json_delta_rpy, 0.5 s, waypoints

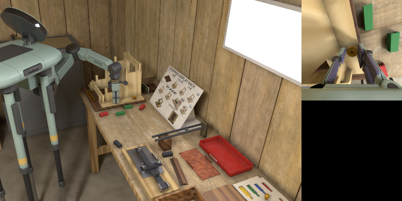R 553 -304 60, 12 7 -99, -80 -58 -14, 34. Base. Camera -982 -1281 1051, 80 37 -48, 44 -90 4

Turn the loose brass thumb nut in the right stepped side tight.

{"arm": {"position": {"x": 0.2, "y": -0.1, "z": 0.3}, "rotation": {"roll": 3.7, "pitch": 4.9, "yaw": -43.9}, "grip": 0.20}, "base": {"forward": 0.1, "left": 0.5, "turn_left": 0.0}}
